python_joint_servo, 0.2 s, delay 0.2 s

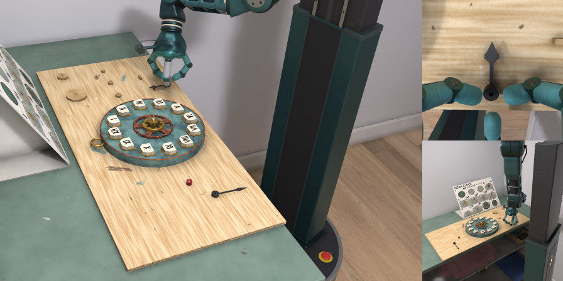R joints 72 11 68 36 -97 64, 240 -291 29, 0 0 -100, -74 -67 0, 26, tips 0 -21 136, 18 11 137, -18 11 136. Torso joints 834. Base. Camera 1219 749 889, -61 -53 -60, -70 71 9
arm.servo_j([1.263, 0.200, 1.193, 0.634, -1.694, 1.126])
arm.gripper.move(0.026)
arm.move_thumb(0.000, -0.021, 0.136)
arm.move_index(0.018, 0.011, 0.137)
arm.move_middle(-0.018, 0.011, 0.136)
torso.move(0.834)
base.move(0.000, 0.000, 0.000)

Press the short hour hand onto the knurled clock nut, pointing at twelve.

arm.servo_j([1.261, 0.212, 1.125, 0.631, -1.647, 1.094])
arm.gripper.move(0.011)
arm.move_thumb(0.000, -0.014, 0.136)
arm.move_index(0.012, 0.006, 0.137)
arm.move_middle(-0.012, 0.007, 0.136)
